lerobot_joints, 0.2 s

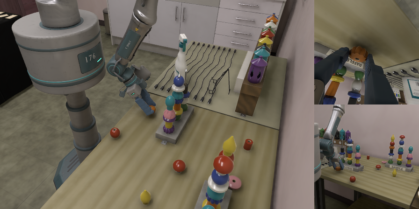R joints -4 81 130 -11 -65 -10, 414 67 37, 53 20 -82, -36 93 0, 46. Torso joints 412. Base. Camera 829 -688 731, -36 69 -62, 89 46 0
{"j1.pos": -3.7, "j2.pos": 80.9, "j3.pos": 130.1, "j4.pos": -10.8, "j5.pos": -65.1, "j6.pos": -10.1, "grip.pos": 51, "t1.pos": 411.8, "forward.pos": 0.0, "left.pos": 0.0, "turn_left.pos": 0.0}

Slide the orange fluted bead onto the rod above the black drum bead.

{"j1.pos": -4.9, "j2.pos": 73.5, "j3.pos": 135.5, "j4.pos": -9.0, "j5.pos": -62.0, "j6.pos": -9.5, "grip.pos": 40, "t1.pos": 411.9, "forward.pos": 0.0, "left.pos": 0.0, "turn_left.pos": 0.0}
